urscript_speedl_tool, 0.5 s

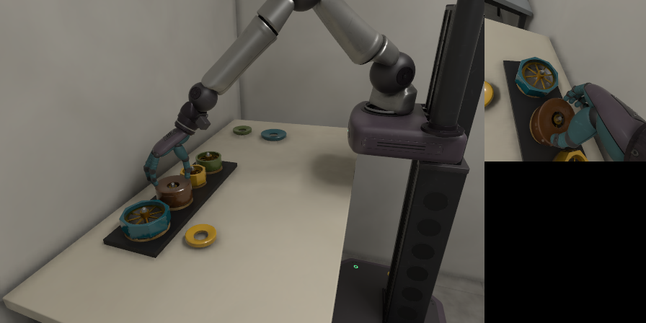R -213 397 762, 0 100 0, -94 0 -35, 74, tips 15 4 125, 21 91 125, 4 94 126, -12 92 121, -27 93 108. Base. Camera 490, -2 42 91, 100 5 0

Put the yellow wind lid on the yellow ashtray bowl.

speedl(in_tool([0.031, -0.007, -0.015, 0.01, 0.00, -0.03]), a=5)
rq_move(16)
set_thumb([0.001, -0.018, 0.000])
set_index([0.000, 0.015, 0.000])
set_middle([0.000, 0.010, -0.002])
set_ring([0.000, 0.015, 0.000])
set_little([0.000, 0.011, -0.005])
set_base([0.000, 0.000, 0.000])
